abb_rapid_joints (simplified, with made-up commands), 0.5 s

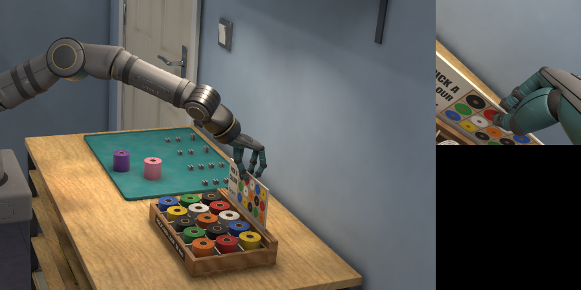R joints 15 51 -27 60 53 39 -53, 638 -271 158, 9 -7 -99, 99 -11 10, 0, tips 12 30 104, 18 42 105, 4 45 104. Torso joints 572. Base. Camera -81 -1637 803, 39 85 -35, 92 -40 7
MoveAbsJ [15.2,51.2,-27.1,60.0,53.0,38.7,-52.6], v10, fine, tool0;
g_MoveTo 0.2;
Set_thumb [12.4,30.5,104.3];
Set_index [17.7,41.9,105.3];
Set_middle [3.6,44.7,104.4];
Set_torso [572.5];
Set_base [0.0,0.0,0.0];

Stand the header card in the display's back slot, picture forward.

MoveAbsJ [16.3,52.0,-26.0,59.8,54.0,38.4,-53.6], v20, fine, tool0;
g_MoveTo 0.9;
Set_thumb [12.5,29.2,105.0];
Set_index [17.8,42.5,105.2];
Set_middle [3.5,46.6,105.0];
Set_base [0.0,-0.1,0.0];
